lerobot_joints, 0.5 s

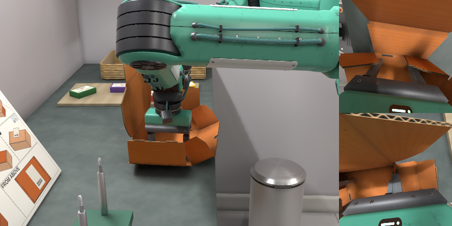R joints 90 34 -103 108 67 -69 69, 599 -97 75, 33 8 -94, 20 -98 -2, 0. L joints 97 25 -120 105 -90 63 -4, 525 84 15, 0 0 -100, 99 12 0, 75. Torso joints 616. Base. Camera 195 1019 518, 31 -88 -36, -95 -32 -3
{"right_j1.pos": 89.7, "right_j2.pos": 33.9, "right_j3.pos": -102.7, "right_j4.pos": 107.8, "right_j5.pos": 67.1, "right_j6.pos": -68.7, "right_j7.pos": 68.5, "right_grip.pos": 0, "left_j1.pos": 97.3, "left_j2.pos": 24.8, "left_j3.pos": -119.6, "left_j4.pos": 104.9, "left_j5.pos": -90.3, "left_j6.pos": 62.9, "left_j7.pos": -4.4, "left_grip.pos": 68, "t1.pos": 615.8, "forward.pos": 0.0, "left.pos": 0.0, "turn_left.pos": 0.0}

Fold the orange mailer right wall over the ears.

{"right_j1.pos": 89.3, "right_j2.pos": 33.6, "right_j3.pos": -103.2, "right_j4.pos": 107.0, "right_j5.pos": 66.8, "right_j6.pos": -68.6, "right_j7.pos": 68.5, "right_grip.pos": 1, "left_j1.pos": 103.1, "left_j2.pos": 26.5, "left_j3.pos": -117.1, "left_j4.pos": 112.5, "left_j5.pos": -89.3, "left_j6.pos": 66.9, "left_j7.pos": 1.9, "left_grip.pos": 68, "t1.pos": 614.8, "forward.pos": 0.1, "left.pos": 0.0, "turn_left.pos": 0.0}
